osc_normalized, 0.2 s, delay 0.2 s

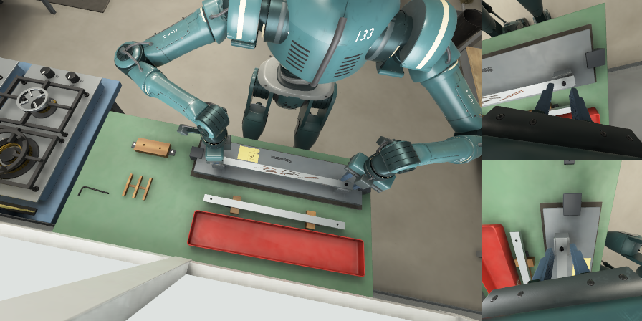R 347 -238 114, 0 0 -100, -98 -20 0, 32. L 354 194 120, 1 0 -100, 47 88 0, 32. Base. Camera 599 -155 770, -36 -1 -93, -17 98 6

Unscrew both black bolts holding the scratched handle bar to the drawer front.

[0.000, 0.017, -0.019, 0.000, 0.000, 0.000, 0.71, -0.003, 0.009, -0.025, 0.000, 0.000, 0.000, 0.68, 0.000, 0.000, 0.000]
